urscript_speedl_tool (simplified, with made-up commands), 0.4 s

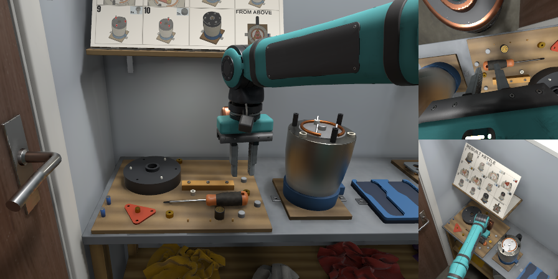R 83 330 583, 3 100 -6, -99 2 -14, 27. Base. Camera 451, 1 41 91, 100 -3 0

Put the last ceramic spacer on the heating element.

speedl(in_tool([-0.113, 0.161, 0.095, -0.04, 0.14, 0.38]), a=5)
rq_move(192)
set_base([0.000, 0.000, 0.000])
